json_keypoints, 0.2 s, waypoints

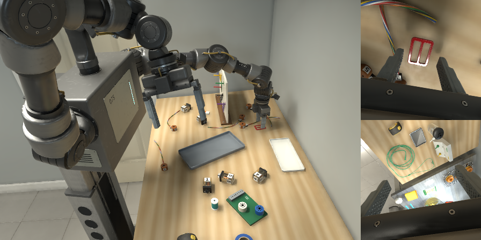R 371 -186 517, 21 -26 -94, 98 3 21, 110. L 616 493 34, 0 0 -100, 30 -95 0, 58. Base. Camera 522 -708 879, -23 80 -56, 97 20 -11
{"right": {"points": [345.2, -154.8, 630.4, 307.1, -188.0, 503.6, 434.1, -184.3, 531.1]}, "left": {"points": [616.1, 493.4, 153.6, 627.7, 456.2, 33.6, 604.1, 530.1, 33.5]}, "base": [0.0, 0.0, 0.000]}

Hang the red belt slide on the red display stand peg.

{"right": {"points": [345.2, -154.6, 630.5, 307.1, -187.7, 503.7, 434.1, -184.0, 531.2]}, "left": {"points": [615.5, 494.4, 136.3, 626.9, 457.1, 16.4, 604.0, 531.2, 16.3]}, "base": [0.2, 0.0, 0.000]}
